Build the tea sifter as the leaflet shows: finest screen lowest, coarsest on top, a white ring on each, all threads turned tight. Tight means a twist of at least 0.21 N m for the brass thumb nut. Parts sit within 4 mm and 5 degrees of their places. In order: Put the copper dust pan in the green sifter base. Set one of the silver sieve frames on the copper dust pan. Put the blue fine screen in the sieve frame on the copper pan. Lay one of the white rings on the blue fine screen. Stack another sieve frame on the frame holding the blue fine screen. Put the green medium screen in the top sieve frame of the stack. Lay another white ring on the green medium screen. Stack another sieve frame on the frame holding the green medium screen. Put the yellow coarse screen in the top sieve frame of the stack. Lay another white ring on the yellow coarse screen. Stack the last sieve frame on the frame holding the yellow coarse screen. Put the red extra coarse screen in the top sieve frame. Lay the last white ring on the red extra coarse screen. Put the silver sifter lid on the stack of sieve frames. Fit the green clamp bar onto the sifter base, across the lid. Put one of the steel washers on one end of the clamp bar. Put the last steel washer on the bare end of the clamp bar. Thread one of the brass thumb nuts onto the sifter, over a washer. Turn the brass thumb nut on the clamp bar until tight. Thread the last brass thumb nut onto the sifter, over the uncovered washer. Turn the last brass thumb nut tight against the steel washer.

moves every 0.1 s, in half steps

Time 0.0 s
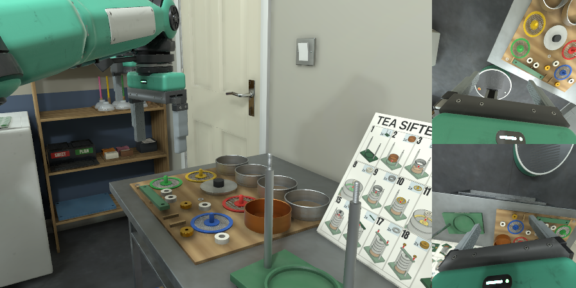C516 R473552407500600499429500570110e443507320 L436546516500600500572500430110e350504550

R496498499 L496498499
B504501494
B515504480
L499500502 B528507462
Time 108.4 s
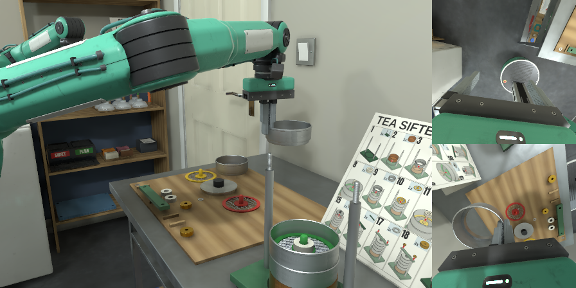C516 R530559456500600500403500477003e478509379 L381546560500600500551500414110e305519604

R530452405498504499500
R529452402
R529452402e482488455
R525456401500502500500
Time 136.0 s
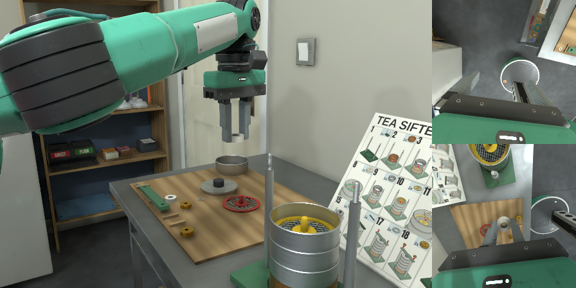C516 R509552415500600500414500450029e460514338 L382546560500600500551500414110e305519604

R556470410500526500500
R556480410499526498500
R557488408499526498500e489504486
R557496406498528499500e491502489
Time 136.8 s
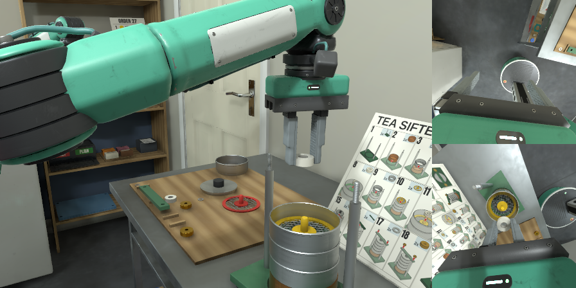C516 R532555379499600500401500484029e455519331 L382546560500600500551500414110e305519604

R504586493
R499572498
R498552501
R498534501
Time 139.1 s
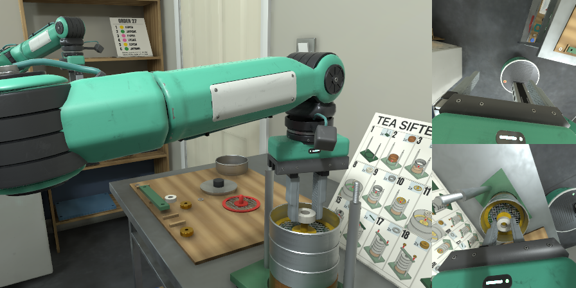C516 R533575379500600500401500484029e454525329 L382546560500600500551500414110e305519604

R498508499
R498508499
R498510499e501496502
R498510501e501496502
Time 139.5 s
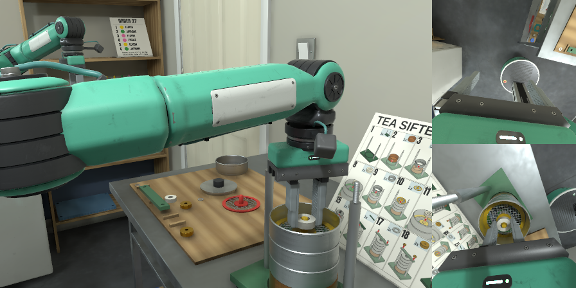C516 R533578378500600500401500484029e454525329 L382546560500600500551500414110e305519604

R498508501e501496502
R498508501
R498508499
R498504499
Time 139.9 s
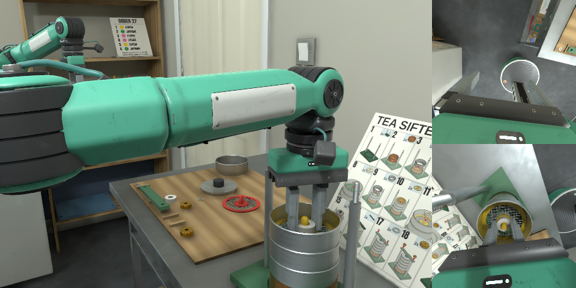C516 R533580379500600500401500484029e454525329 L382546560500600500551500414110e305519604

hold
hold
R498500499500500500512
hold
hold
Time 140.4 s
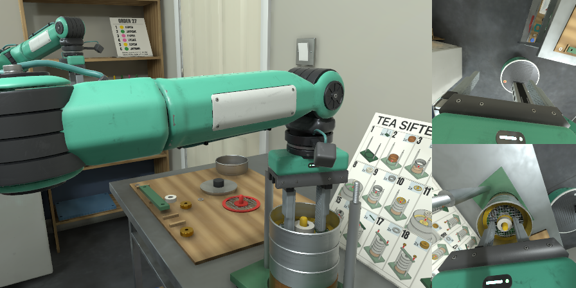C516 R533580379500600500401500484041e454525329 L382546560500600500551500414110e305519604

hold
R498486499
R498466499
R498438501
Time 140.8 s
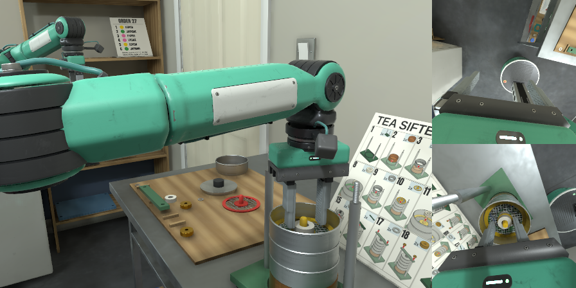C516 R533576378500600500401500484041e454525329 L382546560500600500551500414110e305519604

R496410501
R495396503
R494392505
R493402525500498500485
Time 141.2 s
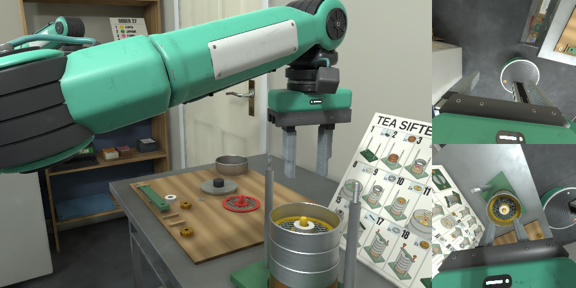C516 R533555379500600500401500484041e455520331 L382546560500600500551500414110e305519604

R486424554e518462530
R479450584498496499500
R473476598
R473496605500496500500
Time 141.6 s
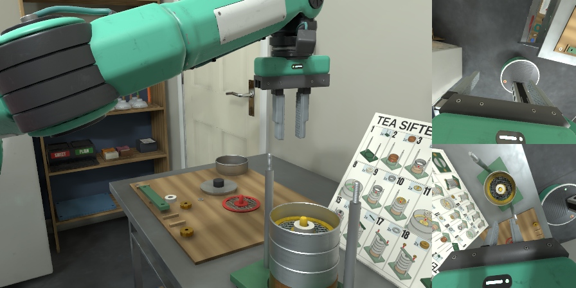C516 R529546397500600499402500482026e460514338 L382546560500600500551500414110e305519604

R473504605502494501500
R475510605e529478550
R475516605500496500500
R474522603500494500500
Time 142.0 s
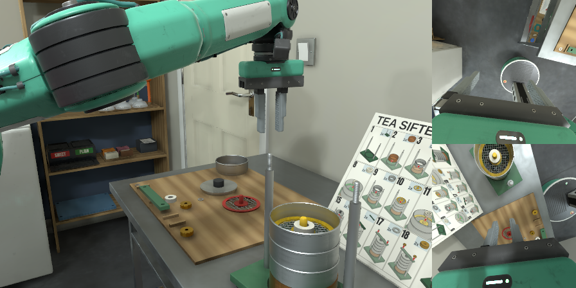C516 R524549420500600499402500478026e465510347 L382546560500600500551500414110e305519604

R474530601
R475532597502496501500
R475534597502496501500
R475534599502494501500e527490571
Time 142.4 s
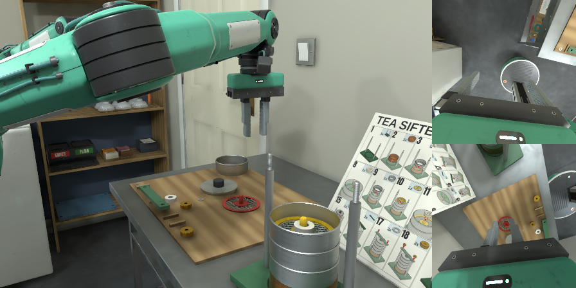C516 R519557441500600500403500475026e472509360 L382546560500600500551500414110e305519604

R475534599
R477532598501496498500
R477534598501496498500
R477534599500494500500
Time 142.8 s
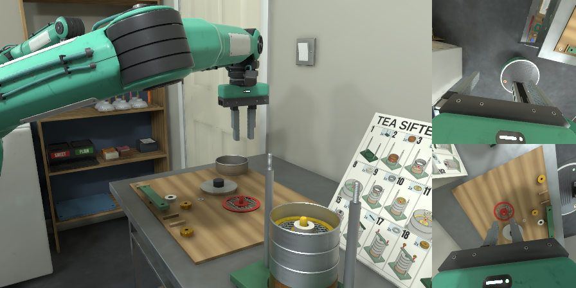C516 R515564462500600499404500472026e477508375 L381546560500600500551500414110e305519604

R475534597
R475534599502496501500
R475534599502496499500
R475534599502494499500
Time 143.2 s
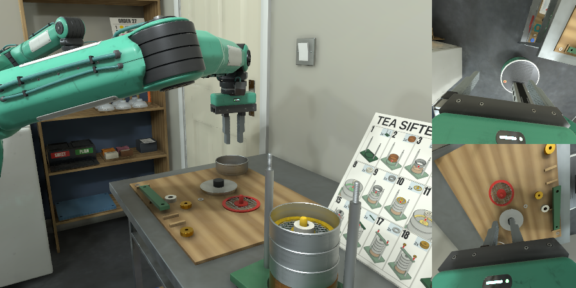C516 R510572484500600500405500469026e480510394 L381546560500600500551500414110e305519604

R476534595
R476534595500496500500e498514599
R477534598500496500500
R477532598501496498500
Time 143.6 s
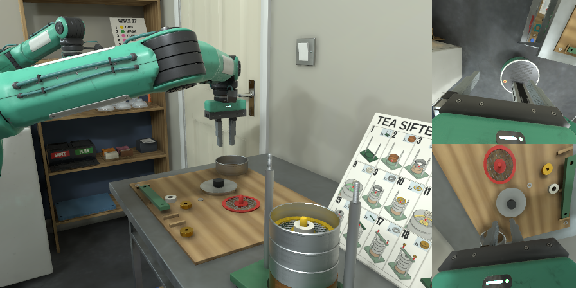C516 R505580505500600499406499465026e480513414 L381546560500600500551500414110e305519604

R476536595502496499500
R475534597502494501500
R477534591
R481534578501496498500
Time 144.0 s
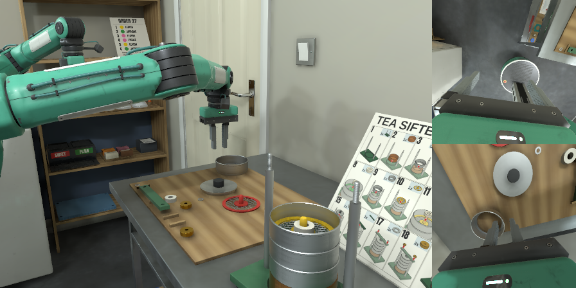C516 R501588526499600500407499462026e475519435 L381546560500600500551500414110e305519604

R485540558
R490538535
R495532515502498501500
R499522502
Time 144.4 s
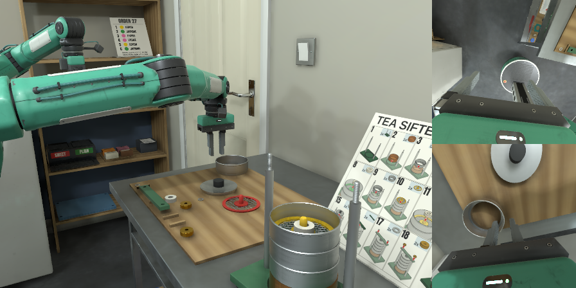C516 R499595533500600500408500461026e472525445 L381546560500600500551500414110e305519604

hold
hold
hold
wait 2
R500498494
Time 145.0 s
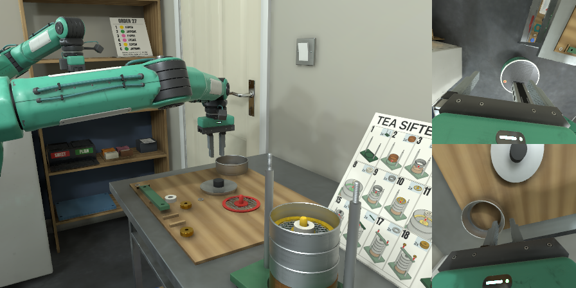C516 R499596533500600500408500461026e472526445 L381546560500600500551500414110e305519604

hold
hold
hold
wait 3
R501512498
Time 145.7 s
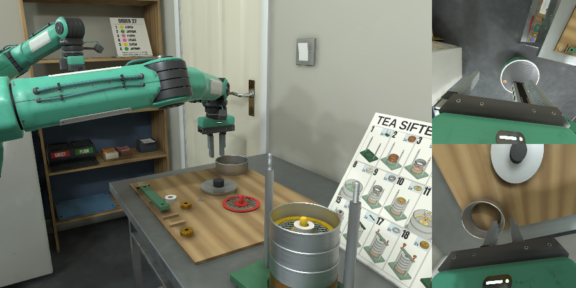C516 R499596533500600500408500461026e472526445 L381546560500600500551500414110e305519604

R501528496
R501534496
R501528498
R499524498
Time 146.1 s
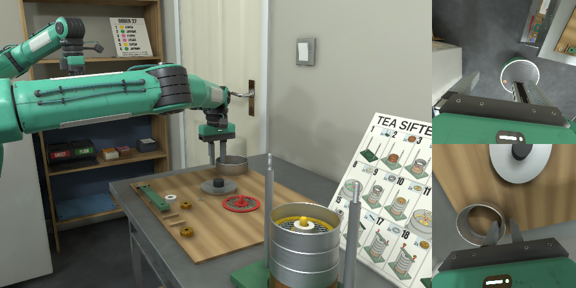C516 R500603533500600500408500461026e472529445 L381546560500600500551500414110e305519604

R497520497
R499510498
R499502498
hold
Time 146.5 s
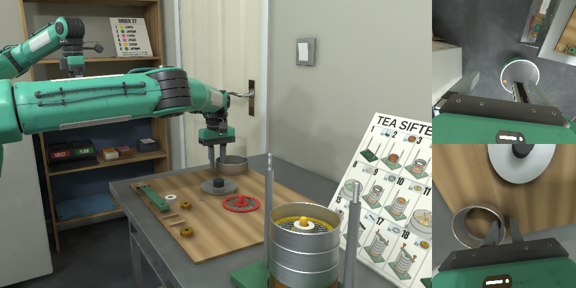C516 R500606533500600500408500461026e472531445 L381546560500600500551500414110e305519604

R499498498500500500474
hold
hold
hold
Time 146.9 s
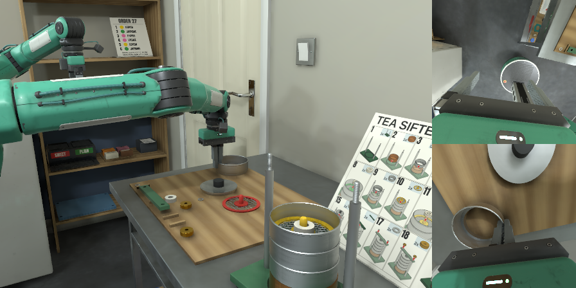C516 R500606533500600500408500461003e472531446 L381546560500600500551500414110e305519604

hold
hold
R499474498
R499446496
R501416484
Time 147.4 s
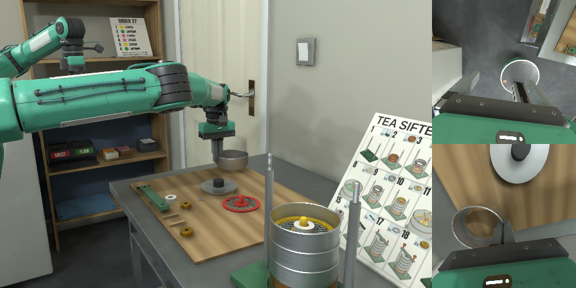C516 R499599532500600500408500461003e472528445 L381546560500600500551500414110e305519604

R501404467500502500500
R507410442500504500500
R510428417500504500500
R513440400500504500500
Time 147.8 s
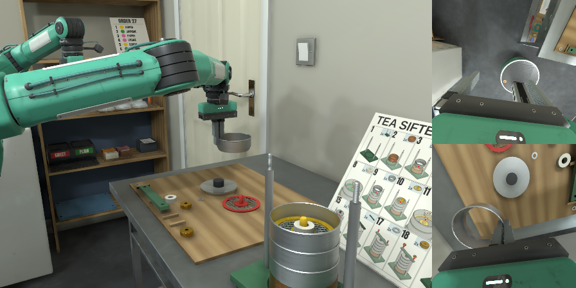C516 R501581519500600500407500463003e476517432 L381546560500600500551500414110e305519604

R515446394500504500500e521460402
R514450396500504500500
R512448395500506500500
R512450395
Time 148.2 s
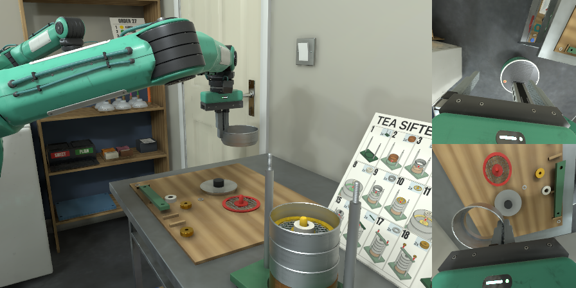C516 R504571497500600500406500466003e479509410 L381546560500600500551500414110e305519604

R513450393500504500500
R514448396500504500500
R514448396498506499500
R512448395
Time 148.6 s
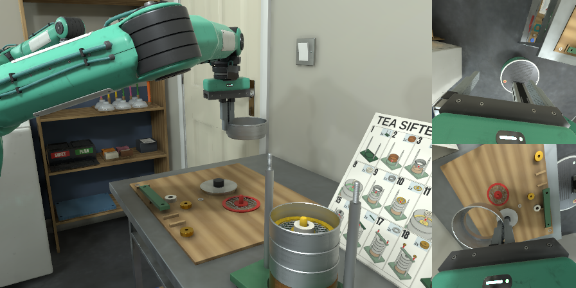C516 R507560476501600500405501470003e478505389 L381546560500600500551500414110e305519604

R512448395500504500500
R512448395500504500500
R513450393499506502500e475490422
R512450395500506500500
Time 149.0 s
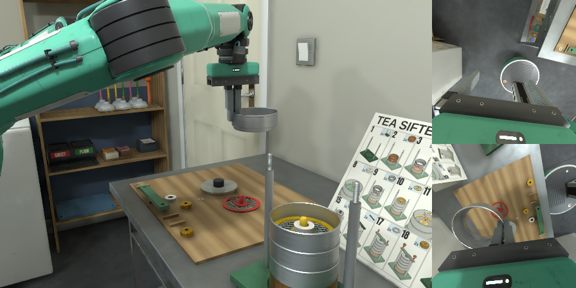C516 R509550453500600500404500473003e474503370 L381546560500600500551500414110e305519604

R512448397500504500500
R512448397498504499500
R514450398498504499500
R512450395498506499500
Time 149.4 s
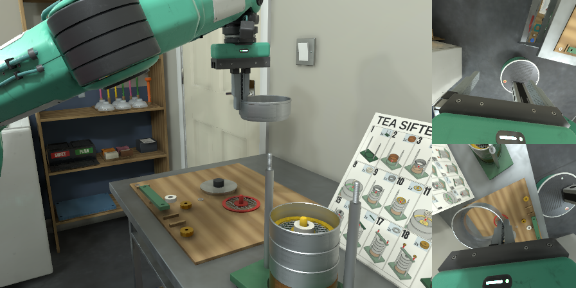C516 R512539432500600500403500476003e468504355 L382546560500600500551500414110e305519604

R512452395
R513460393500504500500e470510445
R514472391500506500500e468514445
R512482389e471520450
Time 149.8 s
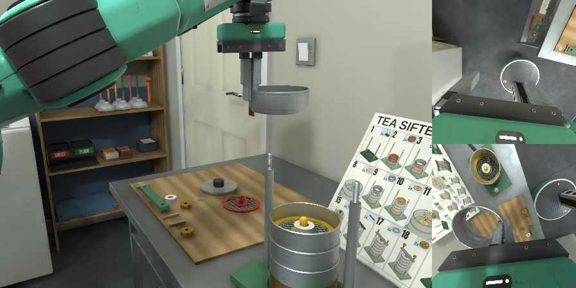C516 R515532409500600500402500480003e461507342 L382546560500600500551500414110e305519604

R513490387498504499500e471526452
R515496386498506499500e470530454
R514504389e469530455
R511526401501504498500
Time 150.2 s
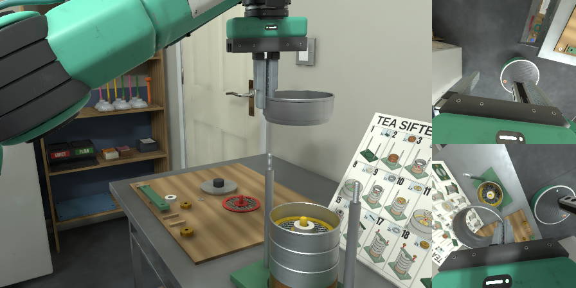C516 R518533385500600500402500483003e454513331 L382546560500600500551500414110e305519604

R509554419
R507582450498502499500
R502596480
R499592498
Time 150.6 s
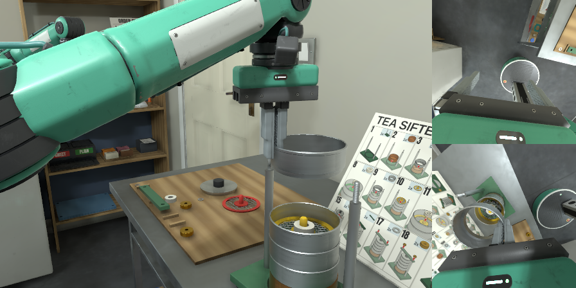C516 R520551376500600500401500484003e449523324 L382546560500600500551500414110e305519604

R498574501
R498552501
R498534499
R498514501
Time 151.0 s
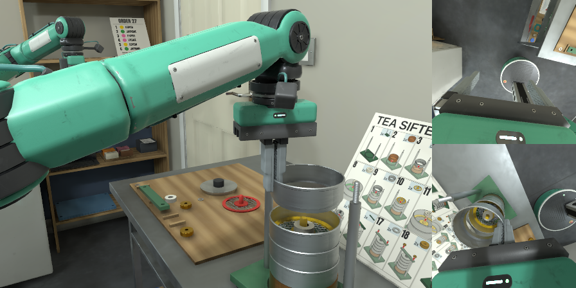C516 R520562376500600500401500484003e447526322 L382546560500600500551500414110e305519604

R498502501
hold
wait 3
R495496503
hold
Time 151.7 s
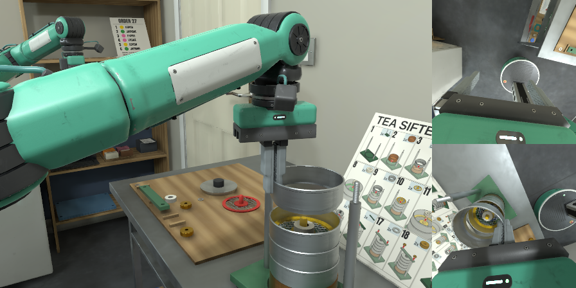C516 R519562376500600500401500484003e447527322 L382546560500600500551500414110e305519604

hold
hold
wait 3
R498510501
R499522502
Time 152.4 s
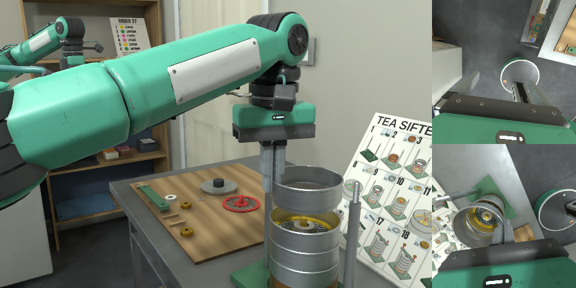C516 R519563376500600500401500484003e447527322 L382546560500600500551500414110e305519604

R500528500
R500524500
R498518501
R498512501
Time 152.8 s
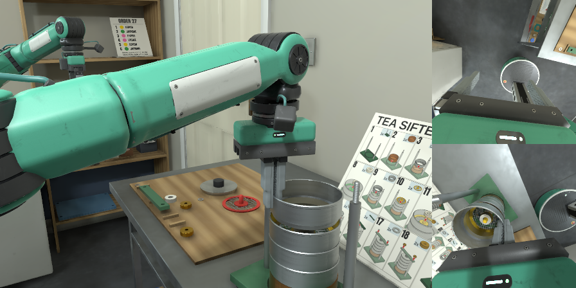C516 R520569376500600500401500484003e446528321 L382546560500600500551500414110e305519604

R498512501
R498512499
R498508499
hold
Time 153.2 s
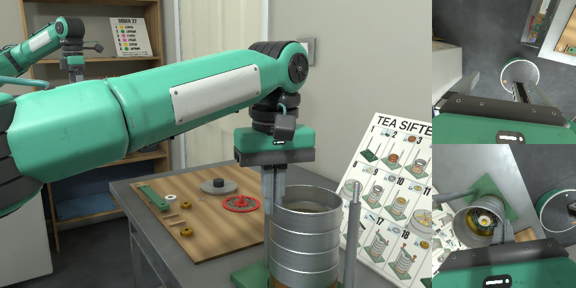C516 R520571377500600500401500484003e446528321 L381546560500600500551500414110e305519604

hold
hold
R498498499
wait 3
R498498499500500500517
hold
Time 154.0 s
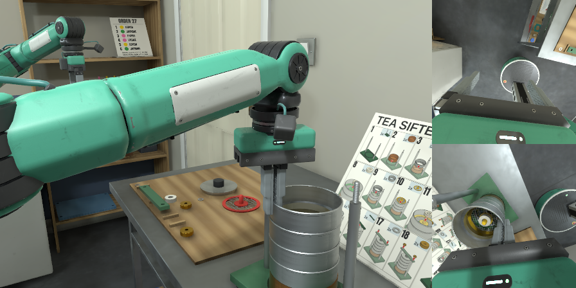C516 R520571376500600500401500484013e446528321 L382546560500600500551500414110e305519604

hold
hold
R498490501
R498470501
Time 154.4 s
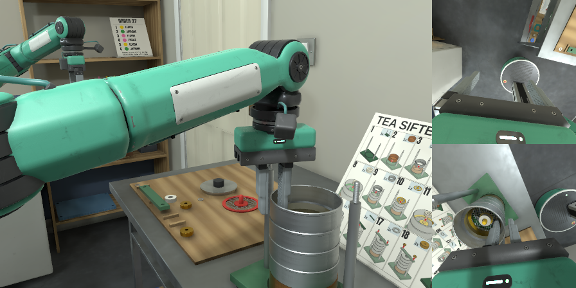C516 R520570377500600500401500484020e446528321 L382546560500600500551500414110e305519604

R496444501
R496414501
R495402515500500500510
R495410544
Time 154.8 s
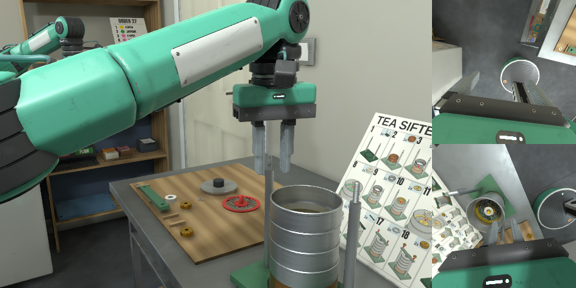C516 R520553379500600500401500484030e448525324 L381546560500600500551500414110e305519604

R493434573500498500500
R490464595e538456547
R489492607500496500500
R490506610
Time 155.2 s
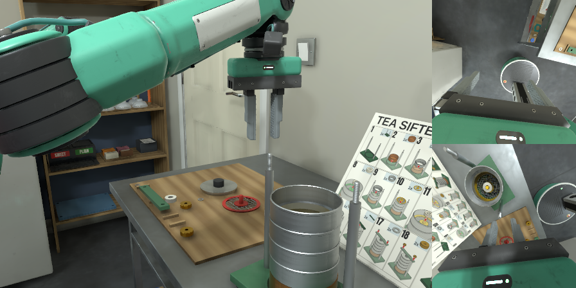C516 R518547399500600500402500482030e456517332 L382546560500600500551500414110e305519604

R490518610500496500500
R491532606
R491544600501496498500
R491556593
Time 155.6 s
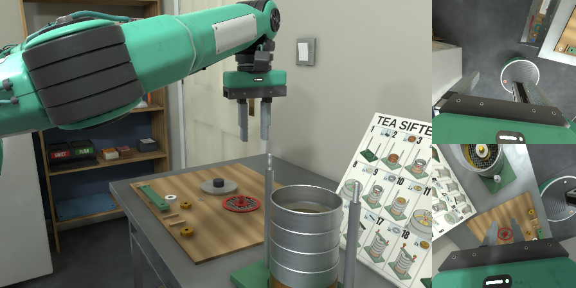C516 R517555421500600499402500479030e464514344 L382546560500600500551500414110e305519604

R492562589502496501500e533494558
R492566589
R493564588
R493566588501496498500
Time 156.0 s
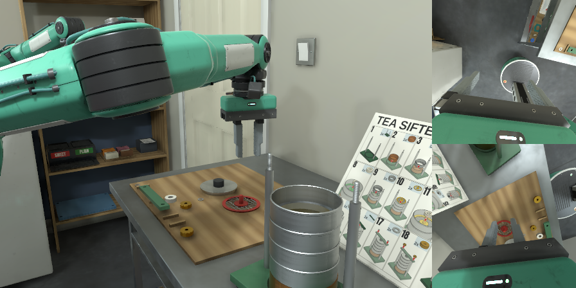C516 R516569441500600500403499478030e472514357 L382546560500600500551500414110e305519604

R493566588
R493566588502496501500
R493564588502496501500
R493562586
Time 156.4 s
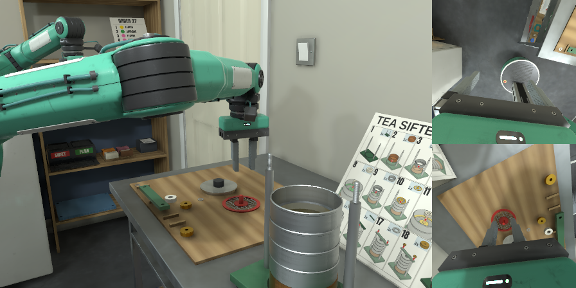C516 R515583460500600500403500475030e478517372 L382546560500600500551500414110e305519604

R492562575501498498500
R494560557
R496552534e509518540
R497540516
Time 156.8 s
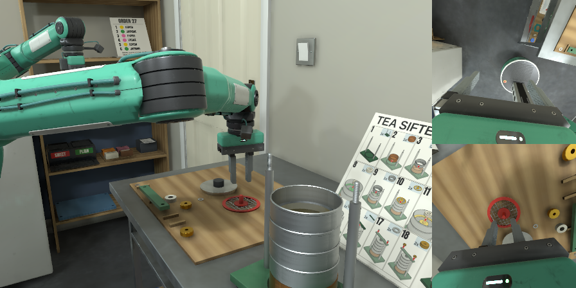C516 R514596471500600500403500474030e481522385 L381546560500600500551500414110e305519604

R498528506
hold
R499500498500498500500
hold
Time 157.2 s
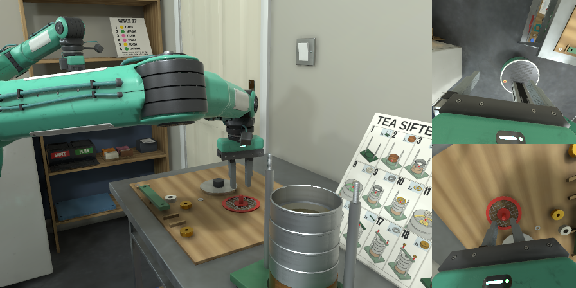C516 R514598471500600500404500473030e482523386 L381546560500600500551500414110e305519604

hold
hold
hold
R501500498
R501500496
hold
R499498498
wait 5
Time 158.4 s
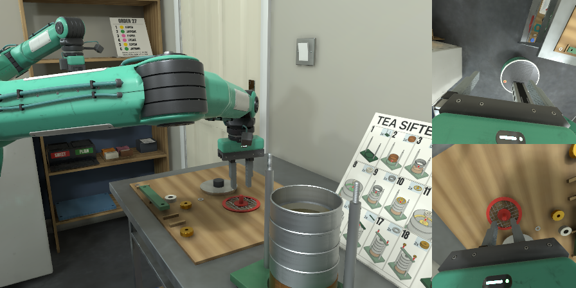C516 R514599471500600500404500473030e482523386 L381546560500600500551500414110e305519604

R499514498
R499530498
R499538498
R499532498
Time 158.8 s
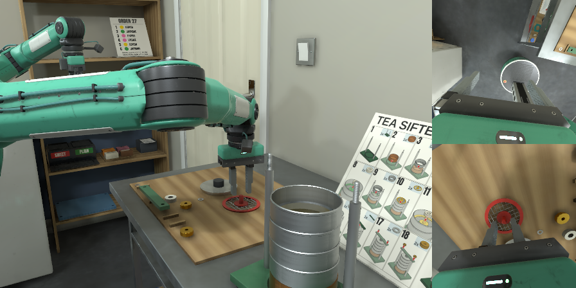C516 R514604470500600499404500473030e482526386 L381546560500600500551500414110e305519604

R499526498
R499520498
R498512499
hold
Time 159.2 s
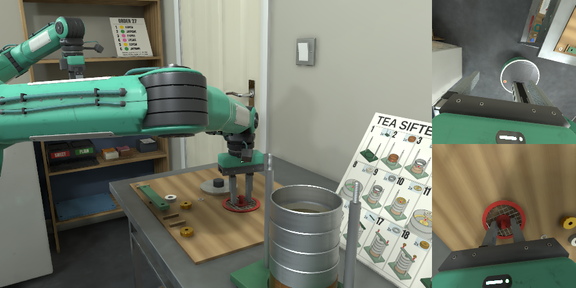C516 R514609470500600500404500473030e482528387 L381546560500600500551500414110e305519604

hold
R501496498500500500470
hold
hold
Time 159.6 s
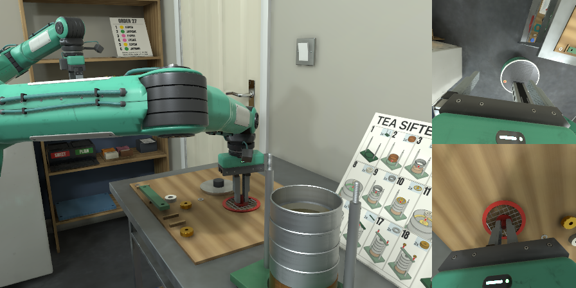C516 R514609470500600499404500473011e482528387 L381546560500600500551500414110e305519604

hold
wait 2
R498478499
R499452498
R500422492
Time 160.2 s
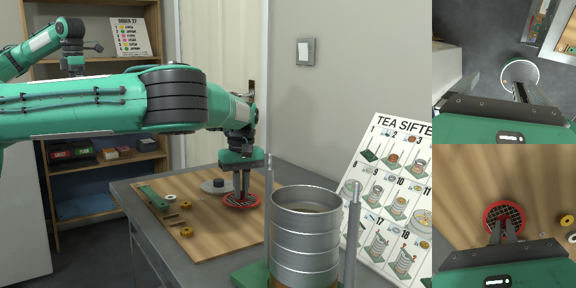C516 R515604470500600500404500473010e482526386 L382546560500600500551500414110e305519604

R503408482
R513404462500502500500e490460470
R523414444e487464459
R529420429500504500500e485470452
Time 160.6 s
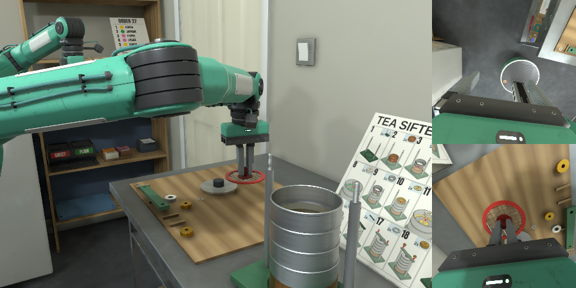C516 R517585463500600500403500474010e480518379 L381546560500600500551500414110e305519604

R533428424
R534428422500502500500
R533428424500502500500
R532430426500504500500
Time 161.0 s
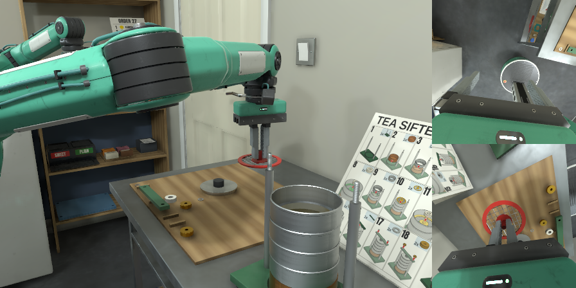C516 R525570448500600500403500476010e476514368 L381546560500600500551500414110e305519604

R533430424
R533430424500502500500
R533430424500504500500
R528434419
